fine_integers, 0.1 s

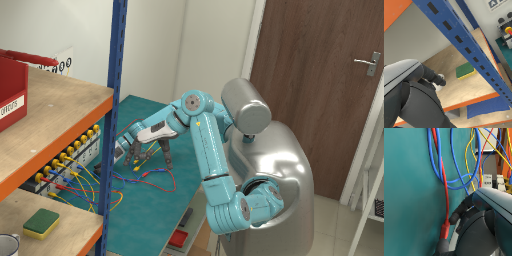R 629 -318 785, 63 -27 -73, 39 92 0, 16, tips 17 25 106, 17 69 108, 6 43 73. L 475 299 1210, 0 0 -100, -100 0 0, 72, tips 15 12 123, 16 -105 124, 6 -44 74. Base. Camera 565 1471 1938, -14 -88 -46, -99 9 14
62924,-31794,78542,4808,23525,-1908,1615,1735,2503,10638,1693,6903,10797,628,4332,7347,47518,29923,121016,-22210,22211,-27,7188,1521,1230,12299,1554,-10536,12380,610,-4381,7432,0,0,0

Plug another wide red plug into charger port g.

62924,-31794,79142,4808,23525,-1908,1598,1731,2517,10633,1675,6892,10800,630,4321,7355,47519,29923,121012,-22210,22211,-26,7199,1517,1199,12309,1587,-10566,12422,613,-4380,7420,9,15,0
